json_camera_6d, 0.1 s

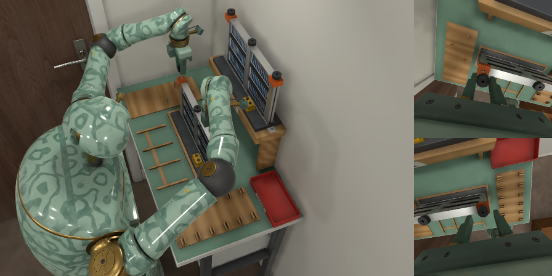R 27 -8 1281, 0 61 79, 40 73 -56, 46. L -96 -258 1471, -1 61 79, 41 72 -55, 27. Base. Camera 1259, 1 -61 -79
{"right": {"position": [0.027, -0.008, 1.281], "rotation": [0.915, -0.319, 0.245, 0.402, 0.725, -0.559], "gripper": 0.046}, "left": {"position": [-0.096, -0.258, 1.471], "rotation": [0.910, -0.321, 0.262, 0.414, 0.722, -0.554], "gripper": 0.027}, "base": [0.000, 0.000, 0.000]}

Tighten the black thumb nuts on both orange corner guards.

{"right": {"position": [0.027, -0.009, 1.281], "rotation": [0.915, -0.320, 0.245, 0.402, 0.725, -0.559], "gripper": 0.046}, "left": {"position": [-0.095, -0.248, 1.484], "rotation": [0.910, -0.322, 0.262, 0.415, 0.722, -0.554], "gripper": 0.017}, "base": [0.000, 0.000, 0.000]}
